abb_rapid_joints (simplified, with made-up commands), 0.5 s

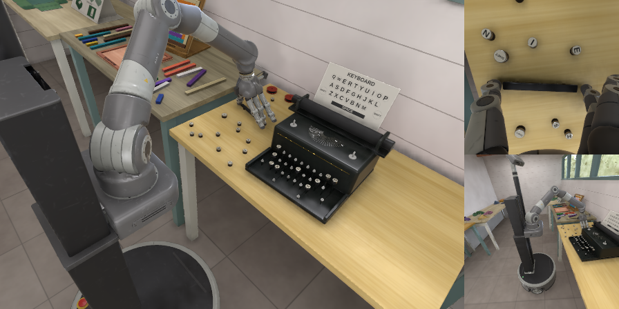R joints -43 54 -38 85 22 50 82, 713 184 22, 20 -5 -98, -16 -99 2, 152, tips 0 -93 176, 30 122 160, 0 91 178, -30 122 160. Torso joints 684. Base. Camera -136 -576 784, 52 53 -67, 74 -67 5
MoveAbsJ [-43.3,53.7,-38.3,84.7,21.8,50.2,81.8], v10, fine, tool0;
g_MoveTo 152.3;
Set_thumb [0.0,-93.0,176.1];
Set_index [30.3,121.7,159.7];
Set_middle [0.0,90.7,178.0];
Set_ring [-30.3,121.8,159.6];
Set_torso [683.6];
Set_base [0.0,0.0,0.0];

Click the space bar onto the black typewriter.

MoveAbsJ [-43.4,53.9,-38.4,84.5,21.7,50.3,82.0], v10, fine, tool0;
g_MoveTo 146.6;
Set_thumb [0.0,-86.1,175.9];
Set_index [30.3,124.7,156.7];
Set_middle [0.0,82.8,178.3];
Set_ring [-30.3,124.8,156.6];
